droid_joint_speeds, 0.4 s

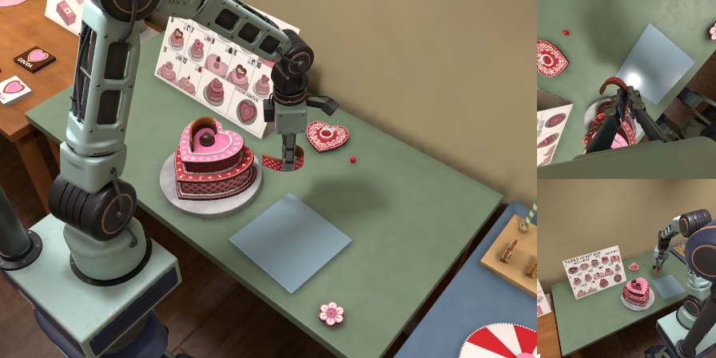R joints -9 19 -25 117 11 46 24, 439 -91 165, 1 0 -100, -72 -69 0, 7. Torso joints 418. Base. Camera -253 -627 1074, 51 44 -74, 65 -76 -1

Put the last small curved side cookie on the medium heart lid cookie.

[-0.40, -0.33, 0.20, 0.24, -0.25, 0.05, 0.15, 0.94, 0.000, 0.000, 0.000, 0.000]
